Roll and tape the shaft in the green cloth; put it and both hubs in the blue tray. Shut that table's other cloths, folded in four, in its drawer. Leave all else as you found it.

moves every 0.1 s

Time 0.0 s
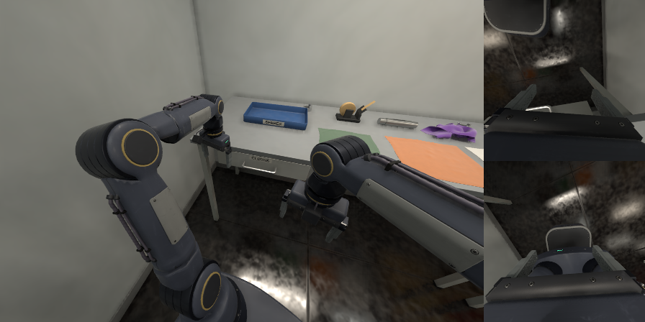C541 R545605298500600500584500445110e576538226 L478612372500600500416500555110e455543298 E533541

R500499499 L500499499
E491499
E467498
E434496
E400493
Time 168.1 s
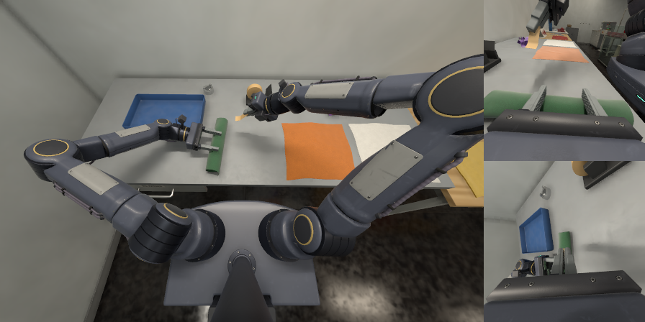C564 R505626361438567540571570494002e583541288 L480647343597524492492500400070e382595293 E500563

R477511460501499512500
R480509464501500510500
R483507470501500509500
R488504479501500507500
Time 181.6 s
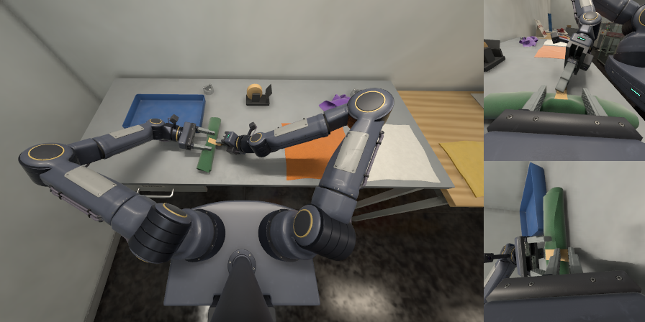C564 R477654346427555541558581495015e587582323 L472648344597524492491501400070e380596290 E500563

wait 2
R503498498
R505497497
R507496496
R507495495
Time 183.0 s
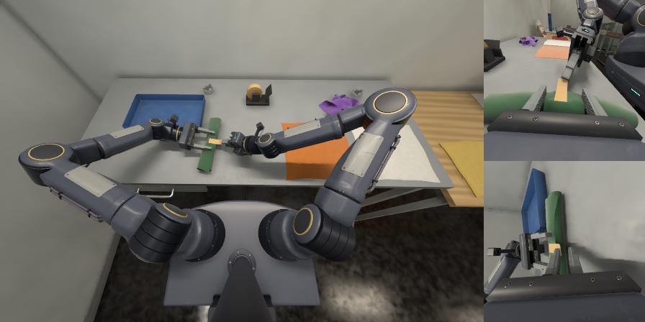C564 R484650343427555541559581495016e594577317 L472648344597524492491501400070e380596290 E500563

hold
hold
hold
hold
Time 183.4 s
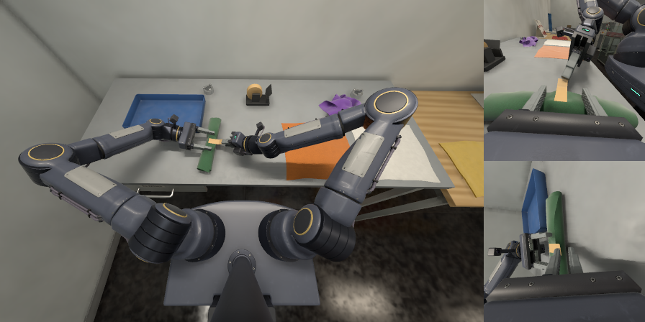C564 R484650343427555541559581495016e594576317 L472648344597524492491501400070e380596290 E500563

hold
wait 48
R501499499500500500484
R503498498
R505496497
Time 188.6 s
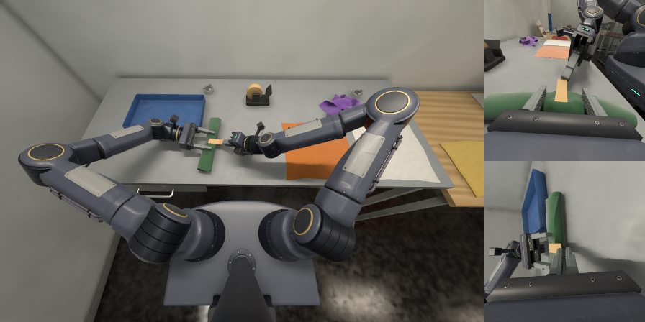C564 R485649342427555541559581495000e594576317 L472648344597524492491501400070e380596290 E500563

R505494496499500499500
R503493497498499498500
R500494498497497495500
R498496499495496492500
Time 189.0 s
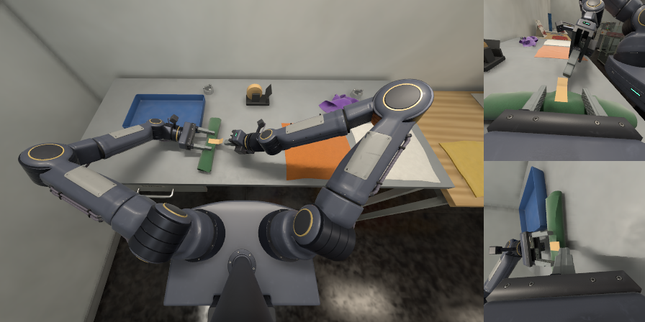C564 R486647342429560537563578494000e592568314 L472648344597524492491501400070e380596290 E500563

R496495500494495490500
R495494500493495489500
R495493501493495490500
R494491501494496491500
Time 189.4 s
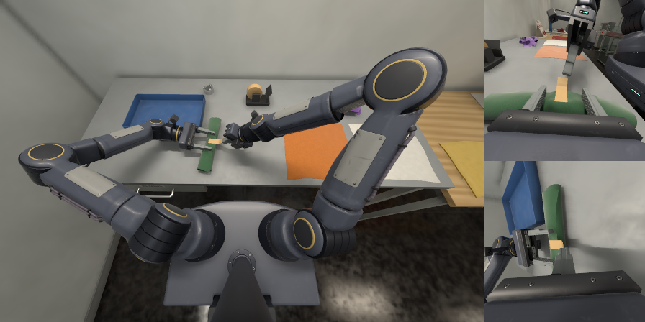C563 R484645342437573525574567491000e571547304 L472648344597524492491501400070e380596290 E500563

R495491501494496491500
R495491501493495489500
R495491502492494487500
R495492501492494486500
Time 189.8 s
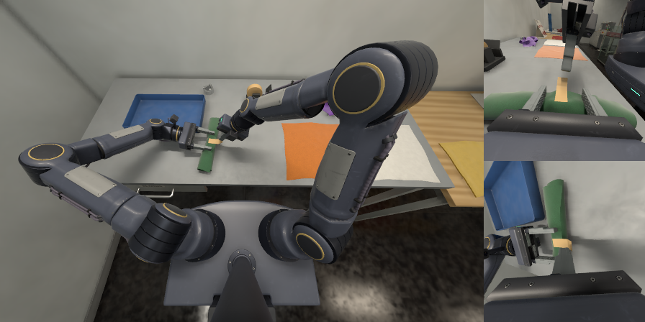C563 R481641343448584513584554491000e549537292 L472648344597524492491501400070e380596290 E500563

R495494501491494486500
R492498502493496486500
R488503502496498486500
R485507502498499486500
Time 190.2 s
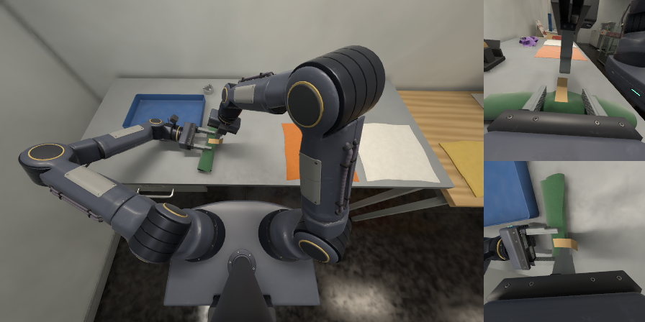C563 R476641344466594503594534492000e533539289 L472648344597524492491501400070e380596290 E500563

R484509502499500486500
R486509502500500488500
R487508501500500489500
R490506501499500492500
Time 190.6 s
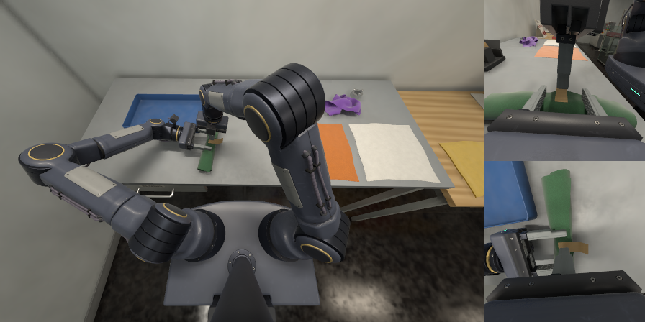C563 R470645345483598502598517491000e518544288 L472648344597524492491501400070e380596290 E500563

R493504501499500495500
R497501500500500497500
hold
hold
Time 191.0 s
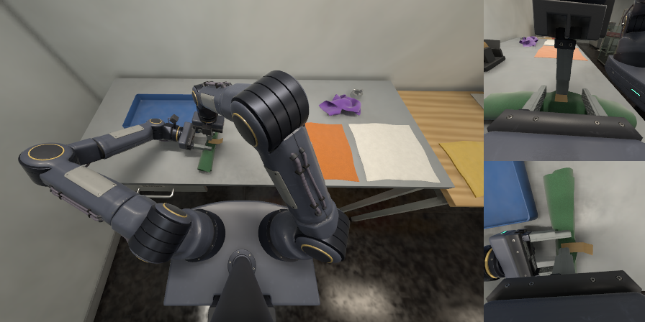C563 R469645345487599501599513491000e514547288 L472648344597524492491501400070e380596290 E500563

hold
hold
R501500499
hold
R502500499
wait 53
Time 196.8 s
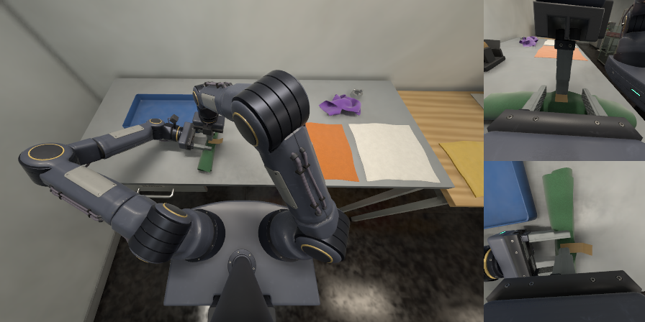C563 R469645345486599501599514491000e514547288 L472648344597524492491501400070e380596290 E500563

R501502499
R500504499
R500506499
R500506500
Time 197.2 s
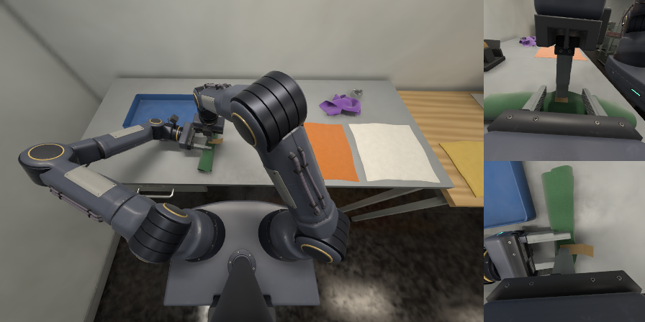C563 R469648345487599501599514491000e513547289 L472648344597524492491501400070e380596290 E500563

R501506499
R501504499500500501500
R503502499500500502500
R504500499501500503500
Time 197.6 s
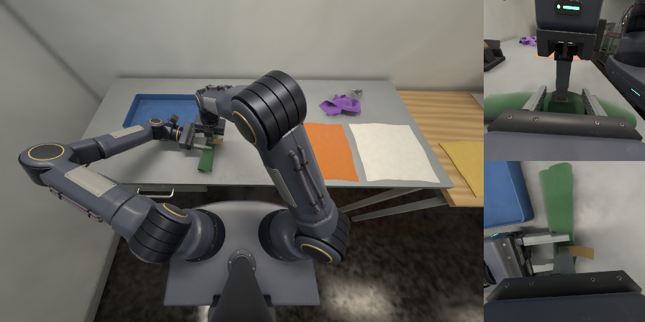C564 R469649345485599501598515491000e514548290 L472648344597524492491501400070e380596290 E500563

R504499499501500505500
R503499499500500506500
R503500499500500507500
R502500499501500508500
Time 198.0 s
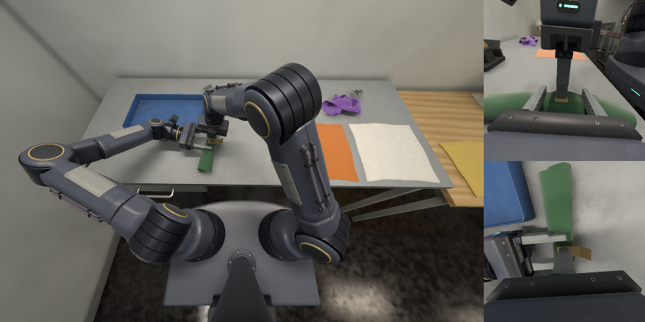C563 R470649345476597502597524491000e518546291 L472648344597524492491501400070e380596290 E500563

R503500499501500509500
R503499499501500509500
R503500499501500509500
R502500499501500509500
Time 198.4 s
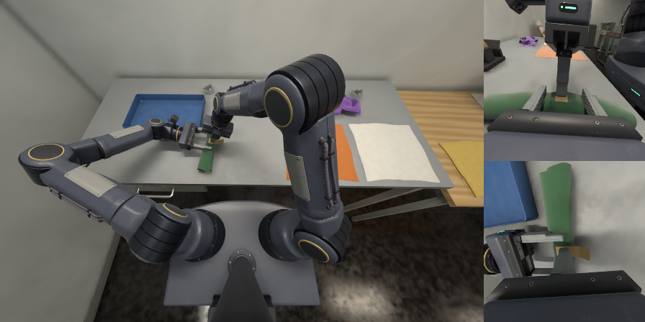C563 R471650345464593503593536492000e526544294 L472648344597524492491501400070e380596290 E500563

R502501499501500509500
R503500499501500509500
R503500499500500509500
R503500499500500508500
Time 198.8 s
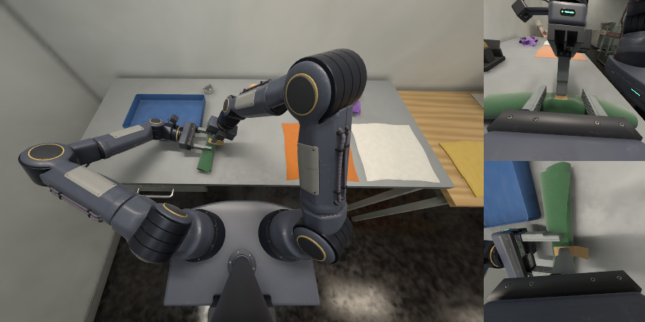C564 R472650345452588504587548492000e535544299 L472648344597524492491501400070e380596290 E500563

R503501499501500506500
R502500499501500505500
R503501499
R504502499
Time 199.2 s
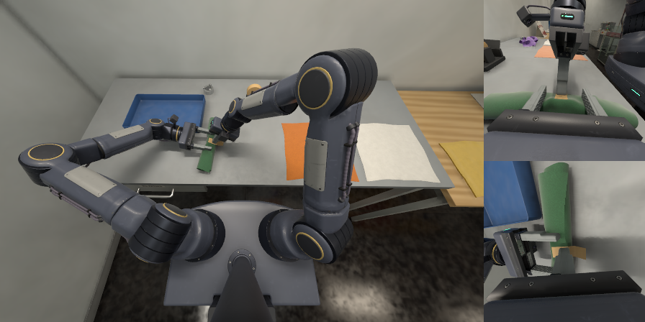C564 R473651345447585505585553493000e540545302 L472648344597524492491501400070e380596290 E500563

R504503498
R505503498
R506504499
R505504499
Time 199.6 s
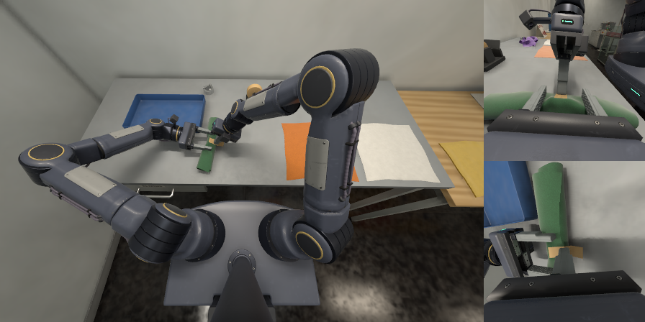C563 R474652345447585505584553492000e542545303 L472648344597524492491501400070e380596290 E500563

R504504499
R504505499
R504506499
R503507498
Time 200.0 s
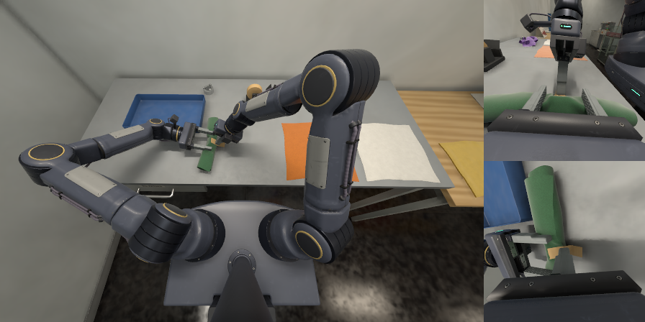C563 R476654345447585505584553492000e543546304 L472648344597524491491501400070e380596290 E500563

R502507498
R501507498
R500507498
R500507499
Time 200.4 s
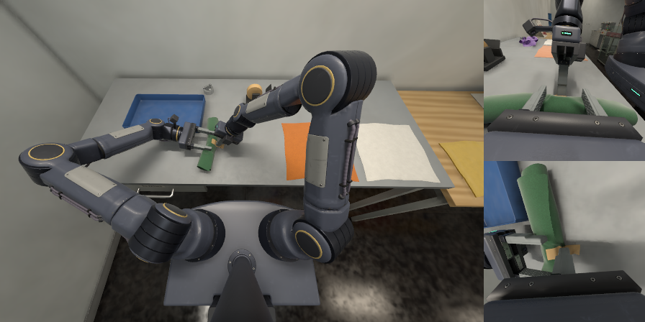C564 R476656345447585505584553492000e543547305 L472648344597524492491500400070e380596290 E500563

R499507499 L500500499
R498505499
R499503499
hold
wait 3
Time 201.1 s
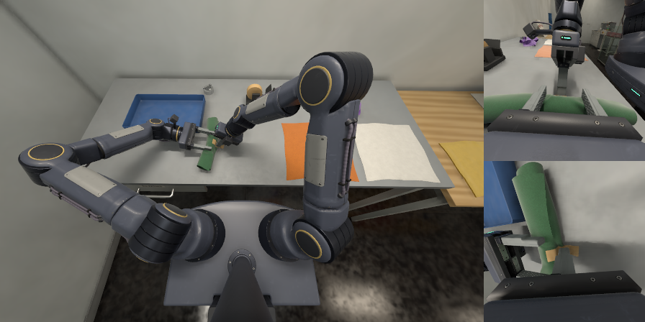C564 R476657345447585505584553492000e543548306 L472648344597524492492500400070e380596290 E500563

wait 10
R500500499
R502498499
R503496499
R505494499
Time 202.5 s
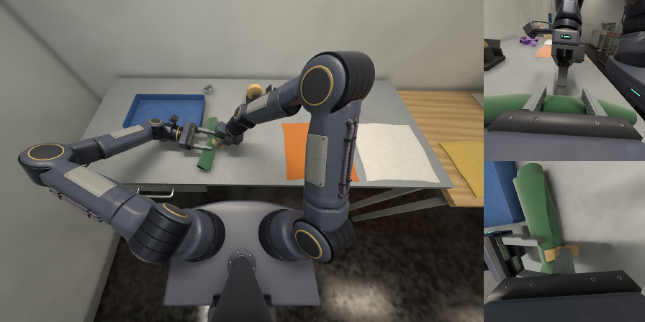C564 R476657345447585505584553492000e543547306 L472648344597524492492500400070e380596290 E500563

R506491499500500502500
R508490499501500504500
R509489499501500505500
R509488499501500506500
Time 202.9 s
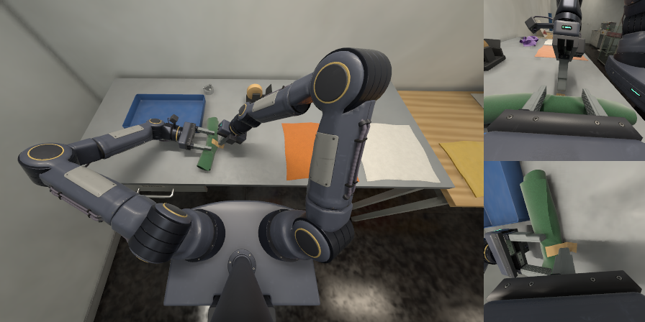C564 R479653345444582505582557493000e549546305 L472648344597524492492500400070e380596289 E500563

R509488499500500506500
R509489500500500505500
R508490499500500504500
R506491499500500504500
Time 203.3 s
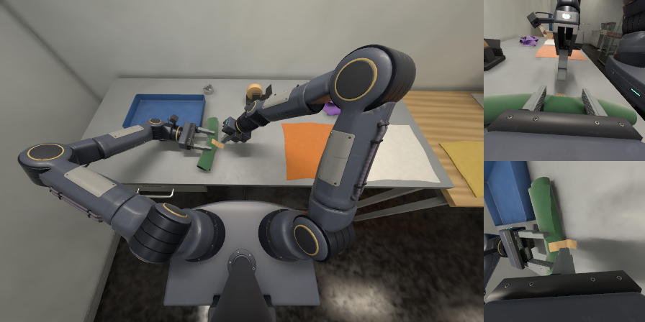C564 R482649345438578506578562493000e557545304 L472648344597524492492500400070e380596289 E500563

R504495499
hold
R501499499
hold
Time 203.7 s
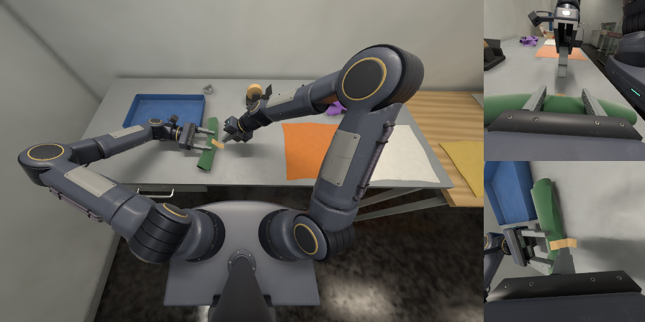C564 R483647345436577505576564493000e560545304 L472648344597524492492500400070e380596289 E500563

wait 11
L501499499
hold
L502498499
L502497499
L502496499
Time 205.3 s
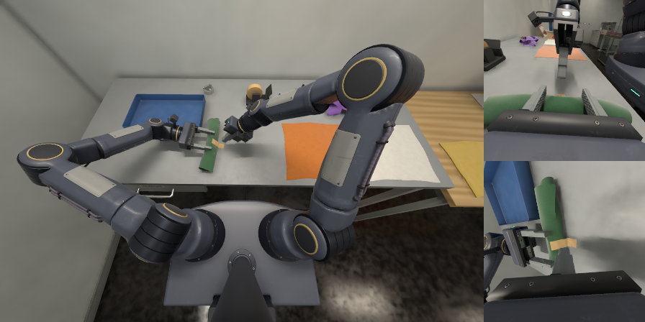C564 R483647345436577505576564493000e560545304 L472647344597524492492500400070e380595289 E500563

L502496499
L503495499
L505495498
L508496497
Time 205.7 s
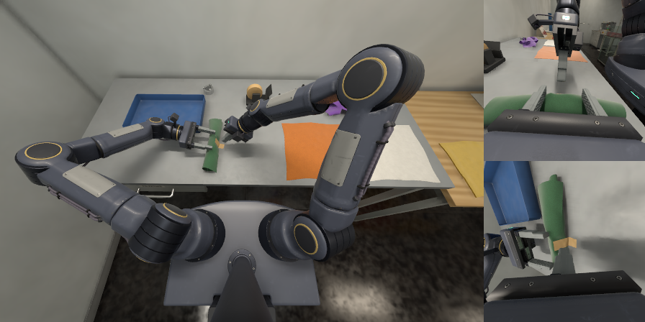C564 R483647345436577505576564493000e560545304 L473646343597524492492500400070e380594289 E500563

L511499495
L514501493
L515502493
L513502494
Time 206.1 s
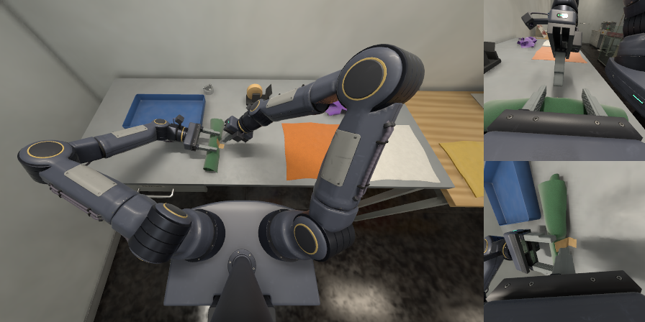C564 R483647345436577505576564493000e560545304 L479646341597524492492500400070e381594291 E500563

L510502495
hold
L502500498
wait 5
L502500498
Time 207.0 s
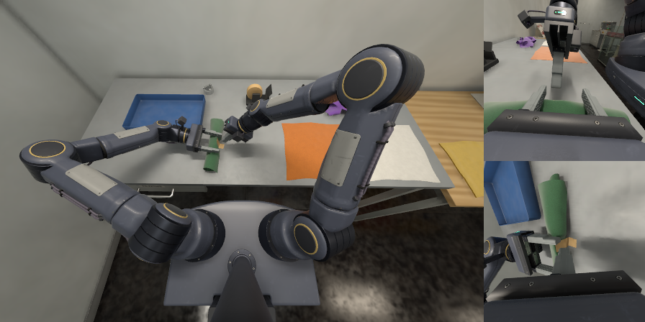C564 R483647345436577505576564493000e560545304 L480647340597524492492500400070e381595291 E500563

hold
L502499499
hold
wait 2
L504501499
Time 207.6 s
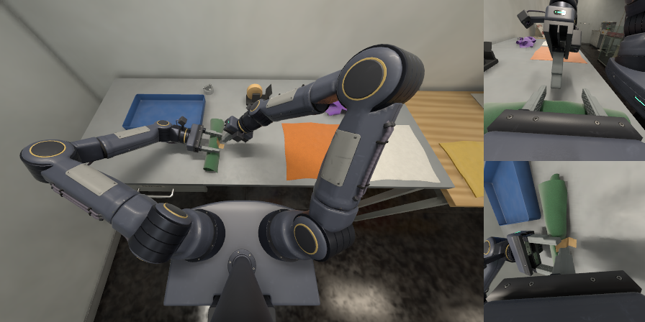C564 R483647345436577505576564493000e560545304 L481647340597524492492500400070e381595291 E500563

L506502498
L508503498
L508503498
L505504499
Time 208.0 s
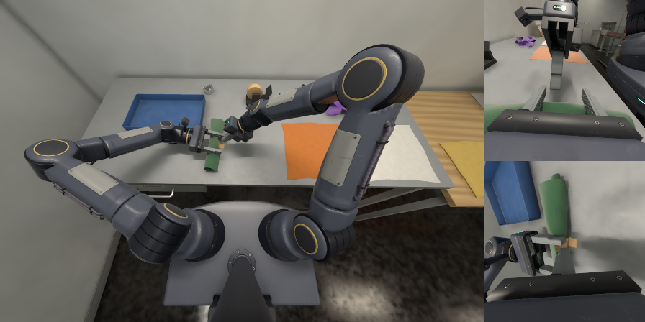C564 R483647345436577505576564493000e560545304 L483648340597524492492500400070e382596293 E500563

L502504499
L500504499
L500504499
hold
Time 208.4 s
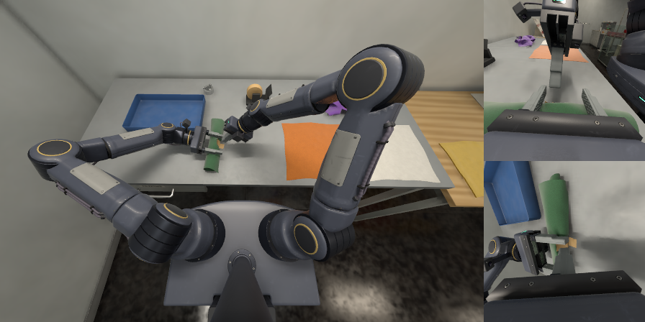C564 R483647345436577505576564493000e560545304 L484650340597524492492500400070e382597293 E500563

hold
hold
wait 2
L498500499
L495500500
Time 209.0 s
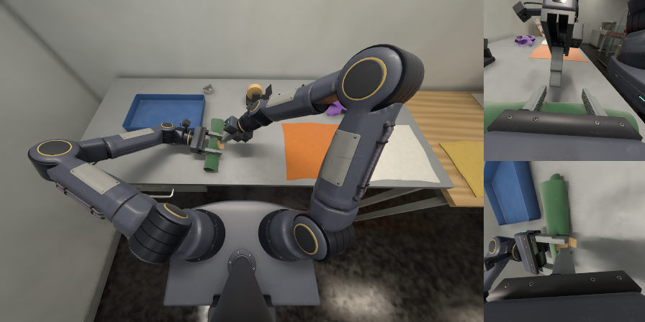C564 R483647345436577505576564493000e559545304 L483650340597524492492500400070e382597293 E500563

L493499500
L492499500
L492499500
L492499500
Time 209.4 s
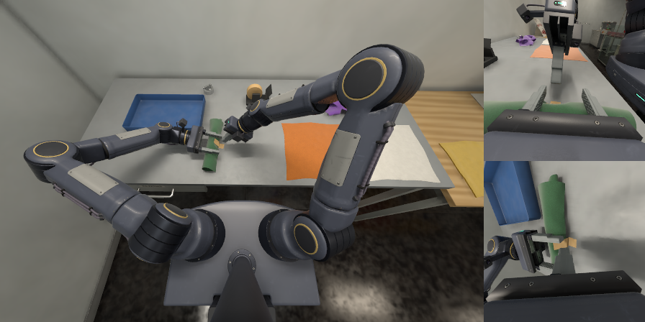C564 R483647345436577505576564493000e559545304 L480649340597524492492500400070e381596292 E500563

L492499500
L492499500
L492499500
L492500500
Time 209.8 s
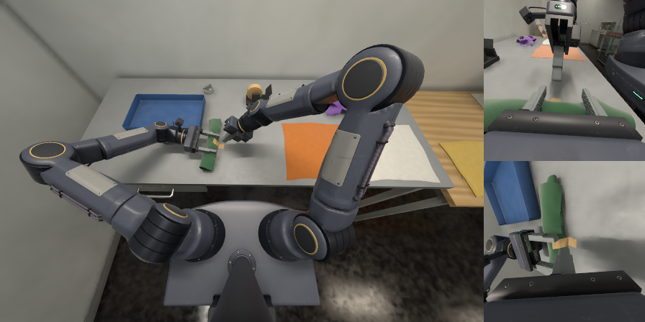C564 R483647345436577506576564493000e559545304 L477649341597524492491500400070e381595291 E500563

L491500500e497501495
L491500500e497502495
L491500500
L491500500
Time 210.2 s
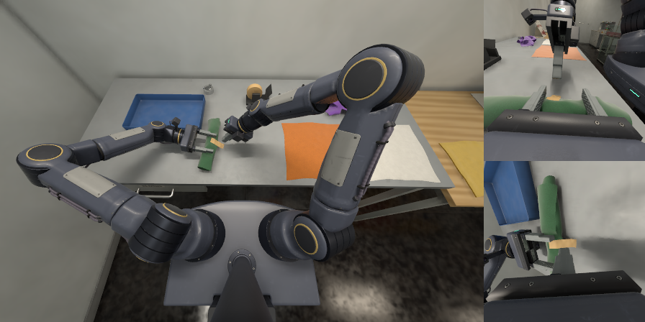C564 R483647345436577505576564493000e559545304 L474648341597524491491501400070e380595289 E500563

L490500500
L491500501
L490500501
L490500501
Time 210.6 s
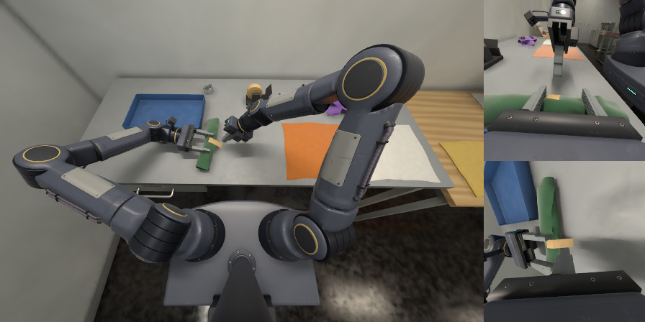C564 R483647345436577506576564493000e559545304 L470648341597524492491500400070e379595288 E500563

L490500500
L491500500
L491500500
L490500501
